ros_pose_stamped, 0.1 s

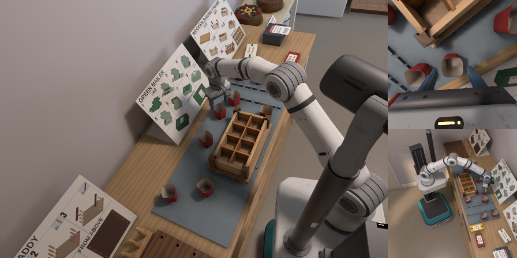R 483 512 96, 0 0 -100, -72 70 0, 69. Base. Camera -346 292 1033, 56 26 -79, 23 -96 -15
pose: {position: {x: 0.4825, y: 0.5122, z: 0.0961}, orientation: {x: -0.389, y: 0.921, z: 0.001, w: 0.002}}
gripper: {position: 0.0687}
base: {forward: 0.0000, left: 0.0000, turn_left: 0.000}

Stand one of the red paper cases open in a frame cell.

pose: {position: {x: 0.4826, y: 0.5122, z: 0.0839}, orientation: {x: -0.389, y: 0.921, z: 0.001, w: 0.002}}
base: {forward: -0.0001, left: 0.0000, turn_left: 0.000}
